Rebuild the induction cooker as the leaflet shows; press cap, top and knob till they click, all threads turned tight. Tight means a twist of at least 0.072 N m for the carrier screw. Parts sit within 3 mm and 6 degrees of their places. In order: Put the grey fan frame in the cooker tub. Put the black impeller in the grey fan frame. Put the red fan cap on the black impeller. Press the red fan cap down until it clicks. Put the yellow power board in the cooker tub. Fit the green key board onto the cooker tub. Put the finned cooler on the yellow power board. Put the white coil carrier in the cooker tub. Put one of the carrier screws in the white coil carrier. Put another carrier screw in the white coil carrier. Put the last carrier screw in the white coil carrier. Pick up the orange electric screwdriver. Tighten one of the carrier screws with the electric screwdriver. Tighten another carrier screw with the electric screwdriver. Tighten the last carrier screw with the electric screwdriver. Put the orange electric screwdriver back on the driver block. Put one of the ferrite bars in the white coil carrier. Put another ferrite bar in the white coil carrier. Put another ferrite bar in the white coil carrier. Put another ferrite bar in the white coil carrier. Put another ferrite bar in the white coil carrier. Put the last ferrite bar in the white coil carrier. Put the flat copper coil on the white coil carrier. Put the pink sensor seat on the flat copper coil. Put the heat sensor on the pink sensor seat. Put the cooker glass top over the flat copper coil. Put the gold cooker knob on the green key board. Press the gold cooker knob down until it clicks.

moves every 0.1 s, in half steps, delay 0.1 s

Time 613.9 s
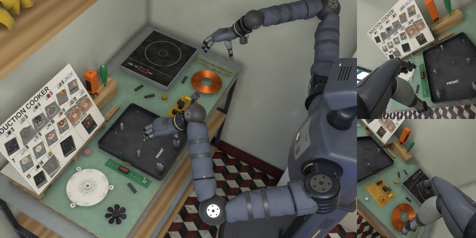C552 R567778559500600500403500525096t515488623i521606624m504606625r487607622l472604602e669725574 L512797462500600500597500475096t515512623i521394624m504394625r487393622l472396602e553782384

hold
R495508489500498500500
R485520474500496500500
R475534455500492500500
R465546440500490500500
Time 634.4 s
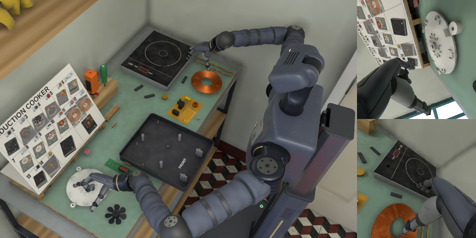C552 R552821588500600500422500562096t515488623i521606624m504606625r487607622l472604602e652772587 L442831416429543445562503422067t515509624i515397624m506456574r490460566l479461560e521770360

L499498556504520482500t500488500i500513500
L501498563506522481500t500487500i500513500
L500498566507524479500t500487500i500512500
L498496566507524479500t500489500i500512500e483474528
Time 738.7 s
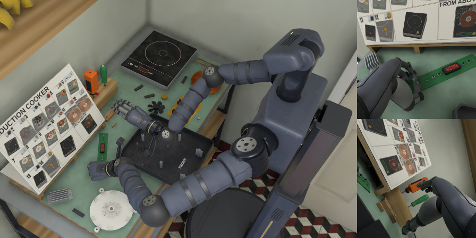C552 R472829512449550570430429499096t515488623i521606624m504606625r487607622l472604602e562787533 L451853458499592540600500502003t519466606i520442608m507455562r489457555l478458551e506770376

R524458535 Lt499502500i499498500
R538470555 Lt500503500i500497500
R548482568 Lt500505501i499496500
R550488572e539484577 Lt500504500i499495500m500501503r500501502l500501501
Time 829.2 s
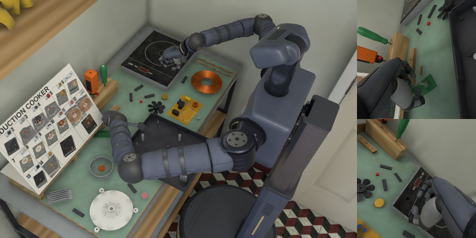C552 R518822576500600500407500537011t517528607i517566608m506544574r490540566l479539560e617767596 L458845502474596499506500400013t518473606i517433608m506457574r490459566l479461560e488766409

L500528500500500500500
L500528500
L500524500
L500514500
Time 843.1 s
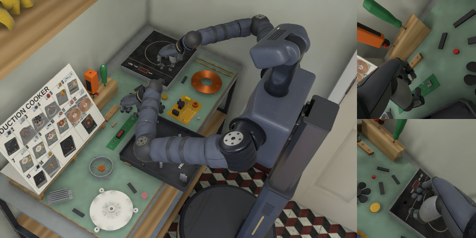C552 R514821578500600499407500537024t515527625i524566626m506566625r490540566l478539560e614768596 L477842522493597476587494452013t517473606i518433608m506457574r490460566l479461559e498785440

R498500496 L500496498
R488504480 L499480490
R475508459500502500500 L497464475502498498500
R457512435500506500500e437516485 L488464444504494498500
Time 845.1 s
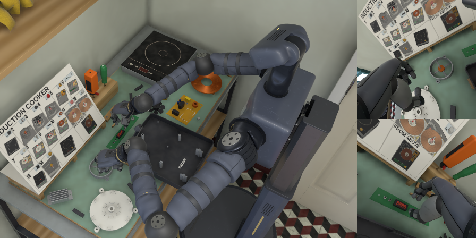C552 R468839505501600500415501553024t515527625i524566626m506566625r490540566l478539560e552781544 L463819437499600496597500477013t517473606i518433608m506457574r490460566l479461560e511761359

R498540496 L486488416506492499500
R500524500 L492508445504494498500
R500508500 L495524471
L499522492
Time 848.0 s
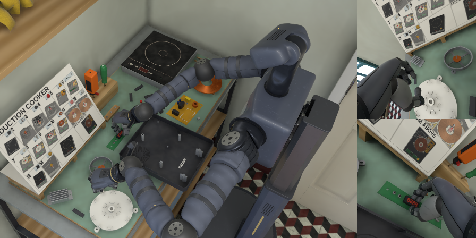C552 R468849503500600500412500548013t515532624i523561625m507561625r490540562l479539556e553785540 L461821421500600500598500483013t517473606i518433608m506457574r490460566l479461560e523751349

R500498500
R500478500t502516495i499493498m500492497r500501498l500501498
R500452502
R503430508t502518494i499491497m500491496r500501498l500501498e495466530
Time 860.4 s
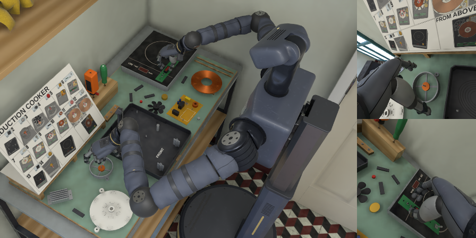C552 R515821578500600500407500537024t515527625i523567625m507567626r490540566l478539559e613764597 L453835460500600500597500525096t515512623i524394624m506393625r490460566l478461559e498781387

L495524495
L498524498
hold
L500504500
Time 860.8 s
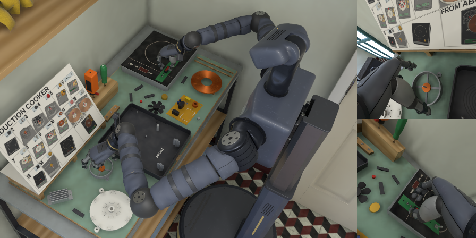C552 R515821578500600500407500537024t515527625i523567625m507567626r490540566l478539559e613764597 L451839458500600500596500528096t515512623i524394624m506393625r490460566l478461559e499781387

hold
hold
L500510500
L500522500
L502528500
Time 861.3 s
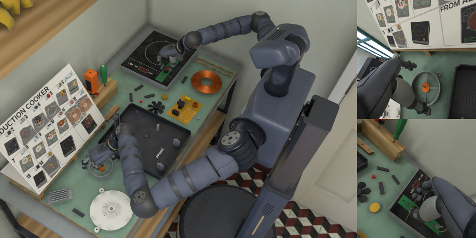C552 R515821578500600500407500537024t515527625i523567625m507567626r490540566l478539559e613764597 L451841458500600500596500528096t515512623i524394624m506393625r490460566l478461559e499782387

L502528500498500500500
L500526500
L500524502500500502500
L500514500
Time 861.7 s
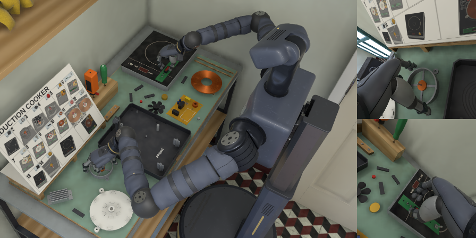C552 R515821578500600500407500537024t515527625i523567625m507567626r490540566l478539559e613764597 L452846458500600499596500528096t515512623i524394624m506393625r490460566l478461559e500784389

hold
hold
Lt500491501i500504501m500505500
Lt500490501i500505501
Lt500491501i500506501m500505500
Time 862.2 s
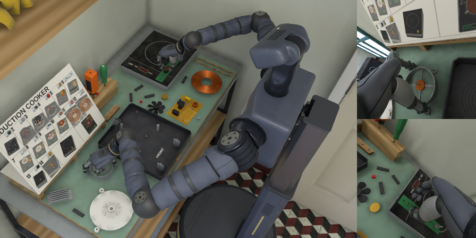C552 R515821578500600500407500537024t515527625i523567625m507567626r490540566l478539559e613764597 L451849458500600500596501528096t515510623i523395625m506395625r490460566l478461559e500785389

L500500500t500499500i500501500m500505500
Lt500496501i500503501m500501500
Lt500489502i500506502m500503501r500500499l501500499
Lt500481502i500509502m500506501r500500497l501500497
Lt500477501i499511502m500509500
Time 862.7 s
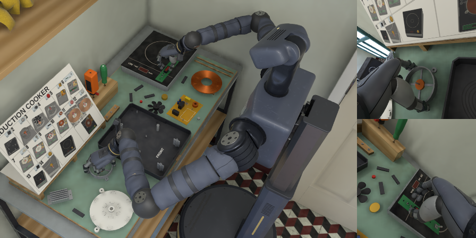C552 R515821578500600500407500537024t515527625i523567625m507567626r490540566l478539559e613764597 L451849458500600500596501528091t515504624i524397625m506399625r490460565l479461559e500785389

Lt501479501i499511502m500509500r500500497l501500497
Li499511502r500500497
Lr500500497l500500498
Lr500500497l500500498
hold
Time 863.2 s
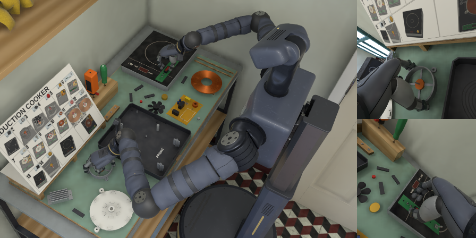C552 R515821578500600500407500537024t515527625i523567625m507567626r490540566l478539559e613764597 L451849458500600500596500528089t515503624i524398625m506399625r490460561l479460555e500785389

L500496500r500499497l500499498
L500480500
L502460502
L505442511500502500500r499499499l500499499
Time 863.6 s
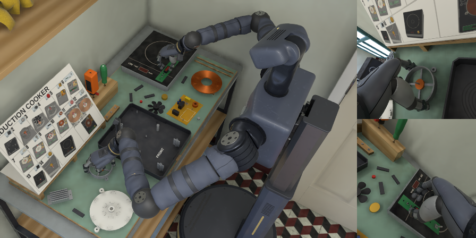C552 R514821578500600500407500537024t515527625i523567625m507567626r490540566l478539559e613764597 L451847458500600500596501528089t515503624i524398625m506399625r490459558l479460553e500785389

L511434523500506500500e485476506
L523446547500510500500e483484524
L534466568500516498500r500499499l500499499
L543486584500518498500
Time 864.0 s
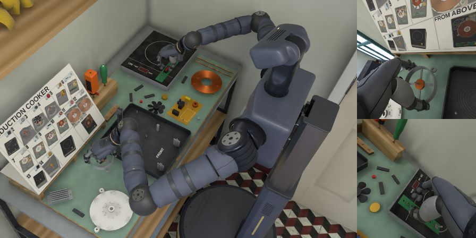C552 R515821578500600500407500537024t515527625i523567625m507567626r490540566l478539559e613764597 L454835463499600500597501524089t515503624i524398625m506399625r490458557l478459552e497781390

L542496585500518500500
L541504583500518500500
L538510575500518500500e495512556
L528522556500514500500e499512542
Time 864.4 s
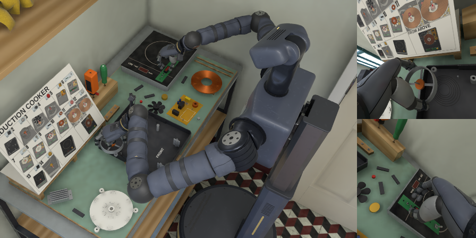C552 R515821578500600500407500537024t515527625i523567625m507567626r490540566l478539559e613764597 L463834481500600500599500511089t515503624i524398625m506399625r490458556l478458551e495785403

L516534532502508500500e503514525
L509540513
L504534504
L502520500
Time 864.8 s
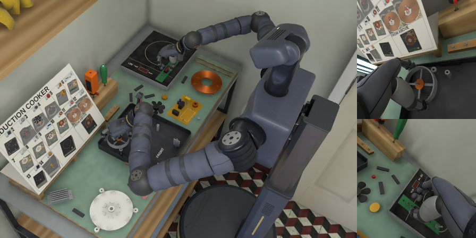C552 R515822578500600500407500537024t515527625i523567625m507567626r490540566l478539559e613764597 L467840489500600500600500504089t515503624i524398625m506399625r490458556l478458551e496787409

L502506500
hold
hold
L498502500498500500500
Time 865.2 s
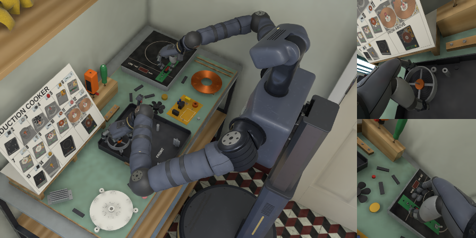C552 R515821578500600500407500537024t515527625i523567625m507567626r490540566l478539559e613764597 L467843489500600500600500504089t515503624i524398625m506399625r490458556l478458551e496789409

L498506500
L498510500498502500500
L498512498
L500510498
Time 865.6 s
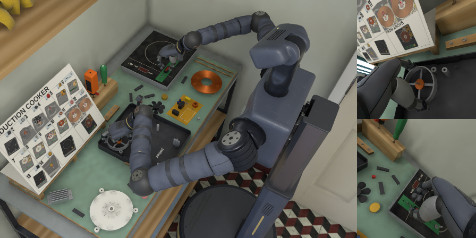C552 R515821578500600500407500537024t515527625i523567625m507567626r490540566l478539559e613764597 L466844489500600499600500503089t515503624i524398625m506399625r490458556l478458551e496789410

L500510500
L500510500
L500510500
L500510500
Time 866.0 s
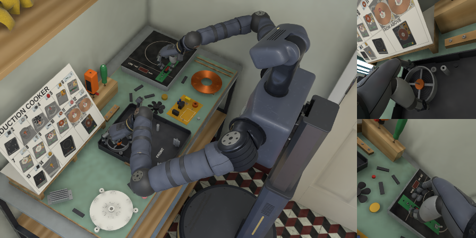C552 R515821578500600500407500537024t515527625i523567625m507567626r490540566l478539559e613764597 L466847489500600499600500503089t515503624i524398625m506399625r490458556l478458551e497790410

L500510500
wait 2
Lt501484501i499509502m501507501r500499500
Lt500494501i499503501m500503500
Lt500501500i500499500m500499500r500501500
Lt500502500i500498500m500498500r500501500
Lt500502500i500498500m500497500
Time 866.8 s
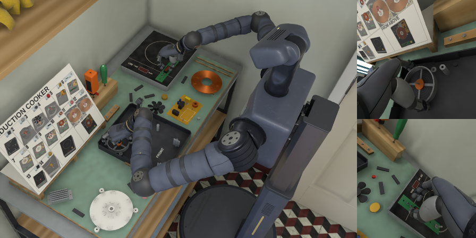C552 R515821578500600500407500537024t515527625i523567625m507567626r490540566l478539559e613764597 L466848489500600499600500503092t515505624i524397625m506398625r490457556l478458551e497791410

Lt500503500i500497499m500496500
Lt500507499r500502502l500501501
Li500499500r500501506l501502505
Lt500503499r500501506l500501503
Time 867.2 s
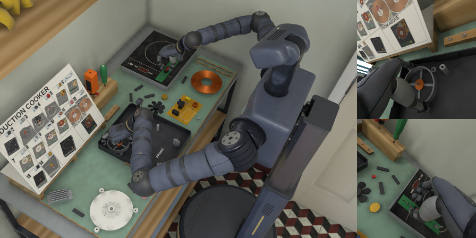C552 R515821578500600500407500537024t515527625i523567625m507567626r490540566l478539559e613764597 L466848489500600499600500503096t515509624i524394624m506394625r490459557l478458551e497791410

Li500499500l501502505
Lr500500502l500501504
Li500501500r500500502
Lr500500502l500500502
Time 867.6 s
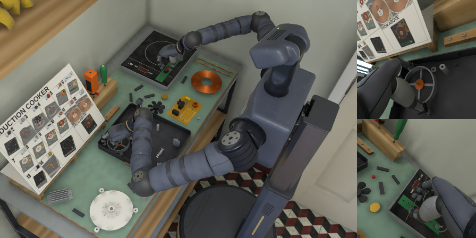C552 R515821578500600500407500537024t515527625i523567625m507567626r490540566l478539559e613764597 L466848489500600499600500503096t515512623i524394624m506394625r490460563l479461557e497791410

Lr500500502
Lr500500502l501500501
hold
hold
Li500497499
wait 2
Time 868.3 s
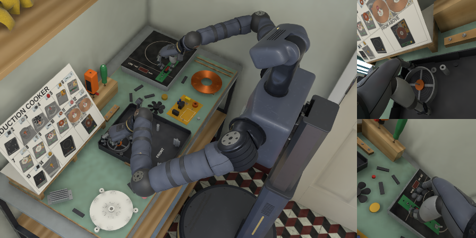C552 R514821578500600500407500537024t515527625i523567625m507567626r490540566l478539559e613764597 L466848489500600499600500503096t515512623i524395625m506394625r490460566l479461559e497791410

hold
Li500501500
hold
hold
hold
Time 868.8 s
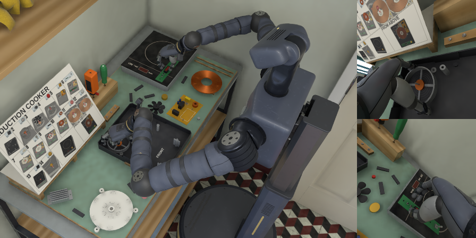C552 R515821578500600500407500537024t515527625i523567625m507567626r490540566l478539559e613764597 L466848489500600499600500503096t515512623i524396625m506394625r490460566l479461559e497791410

Li500498499
Li500497499
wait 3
Li499500500
Li500501500
hold
hold
Li500498499
hold
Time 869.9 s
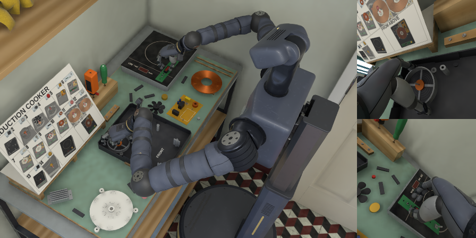C552 R514821578500600500407500537024t515527625i523567625m507567626r490540566l478539559e613764597 L466848489500600499600500503096t515512623i524396625m506394625r490460566l479461559e497791410

hold
Li500497499
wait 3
Li501500500
Li500501500
hold
hold
Li500498499
hold
Li500497499
hold
Li500497499
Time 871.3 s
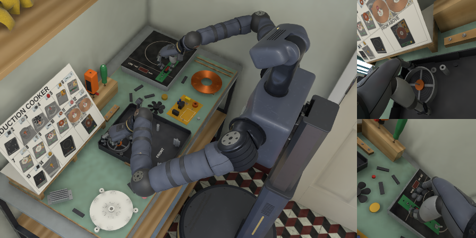C552 R515821578500600500407500537024t515527625i523567625m507567626r490540566l478539559e613764597 L466848489500600499600500503096t515512623i524395625m506394625r490460566l479461559e497791410

L500498500
L500486500i500501500
L500470500i500501500
L498452500
L498440500e486474500
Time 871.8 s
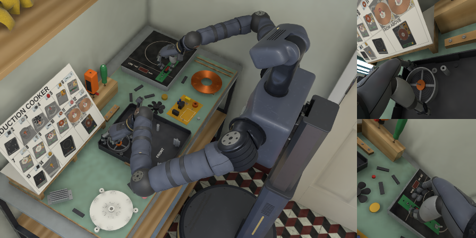C552 R515821578500600500407500537024t515527625i523567625m507567626r490540566l478539559e613764597 L467846489500600499600500503096t515512623i524395624m506394625r490460566l479461559e497790410

L500446500e486474500
L500462500
L500482500
L500492500
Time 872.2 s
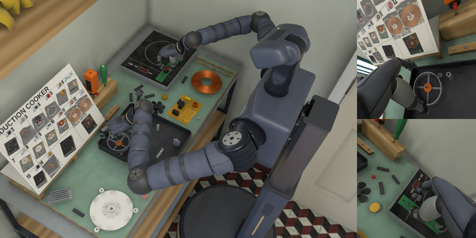C552 R515821578500600500407500537024t515527625i523567625m507567626r490540566l478539559e613764597 L466835489500600499600500503096t515512623i524394624m506394625r490460566l479461559e495785409

hold
hold
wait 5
Li499500500m500507500
Li496500500m499533495
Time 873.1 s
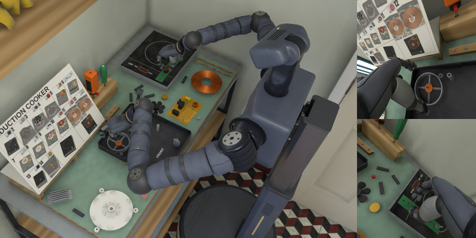C552 R515821578500600500407500537024t515527625i523567625m507567626r490540566l478539559e613764597 L466834489500600499600500503096t515512623i524394624m506394625r490460566l479461559e494785409

Li493500500m499555473
Li493501500m500550457
Li496501500m501526461
hold
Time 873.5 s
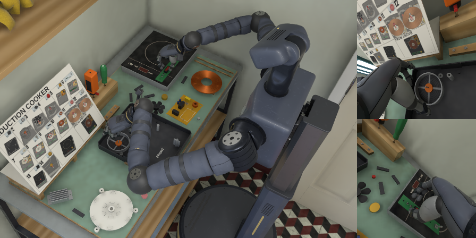C552 R515821578500600500407500537024t515527625i523567625m507567626r490540566l478539559e613764597 L466834489500600499600500503073t515512623i516394624m505454590r490460566l479461559e494785409

Lm501502493
Lm500500495
Lm500500496
hold
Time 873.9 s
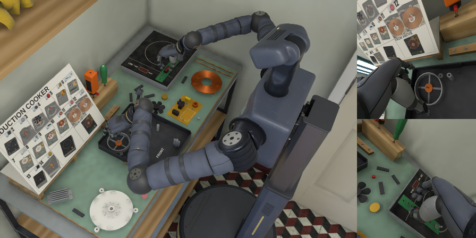C552 R515821578500600500407500537024t515527625i523567625m507567626r490540566l478539559e613764597 L466834489500600499600500503072t515512623i516395624m506456576r490460566l479461559e494785409

hold
hold
L512502518500508500500t500490502i499509502
L526502535500518500500t500484501i499517499
L542504555500526500500t500484497i500515497
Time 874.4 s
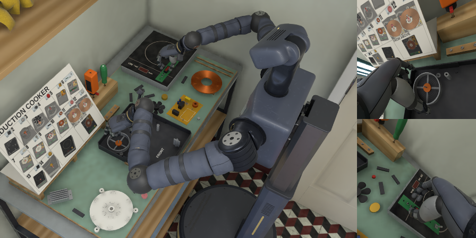C552 R514821578500600500407500537024t515527625i523567625m507567626r490540566l478539559e613764597 L468834492500600499600500499063t515507624i515401625m506457574r490460566l479461559e494785410

L549506566500532500500t500488492i500512490
L554506573500536500500t501488484i501512484e501502544
L554506571500536500500t501490486i501511487
L554506571502534500500t500494495i500500499
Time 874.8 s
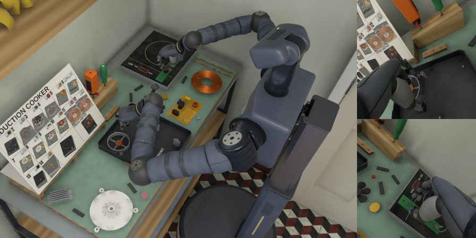C552 R515821578500600500407500537024t515527625i523567625m507567626r490540566l478539559e613764597 L478835506500600499597500475033t516487612i516422611m506457574r490460566l479461559e495787418

L554508571502534498500t499496499i500501500m500500499r500500499l500500499
L554506571500536498500t500497498i500502498m501500500r499500500l500501500
L554506573500536500500t500499497i500502496m500500501r500500501e506498549
L554506573502536500500t500499498i500501498m500500501r500500501l500500501e506496549
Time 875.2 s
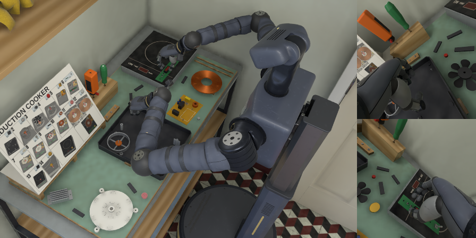C552 R515821578500600500407500537024t515527625i523567625m507567626r490540566l478539559e613764597 L490837521500600499587499451026t516481608i516425608m507457574r490460566l479461559e496788428

L552506571502536500500t500499499i500502499e510498550
L551510566502534500500t501495499i501506499m500500498r500500498l500499498e515502548
L547516562502530500500t500499500i500501500m500500499r500500499l500500499e517502544
L535526546502522498500
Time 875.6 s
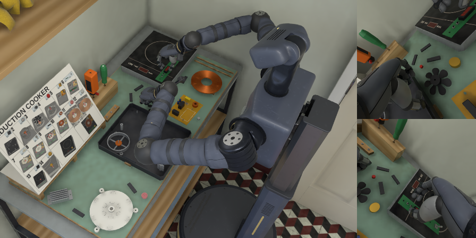C552 R515821578500600500407500537024t515527625i523567625m507567626r490540566l478539559e613764597 L501839536500600499572500430021t516479606i517428607m506457574r490460565l478461559e498788439

L521534527502514498500m500500501r500500501l500500501
L509538511
L502534502
L500522500500500500500
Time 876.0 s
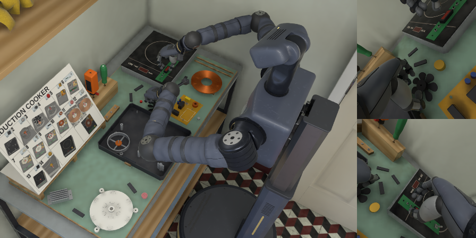C552 R515821578500600500407500537024t515527625i523567625m507567626r490540566l478539559e613763597 L505846542500600500565500424023t516480606i516426607m506457574r490460566l478461559e502790444

Lt501500500
hold
hold
L500502498
L500506498
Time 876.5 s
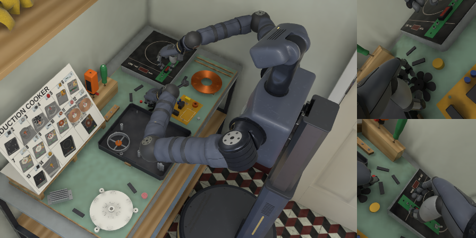C552 R515821578500600500407500537024t515527625i523567625m507567626r490540566l478539559e613763597 L505848542500600500565500424023t517480606i516426607m506457574r490460566l478461559e503791444

L500510500
L500512500
L500512500
L500510500
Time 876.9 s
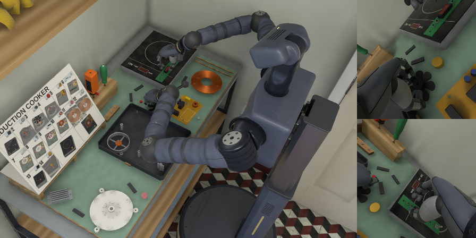C552 R515821578500600500407500537024t515527625i523567625m507567626r490540566l478539559e613763597 L505850542500600500565500424023t517480606i516426607m506457574r490460566l478461559e503792444

L500510500502498502500
hold
L500504498500500500500
hold
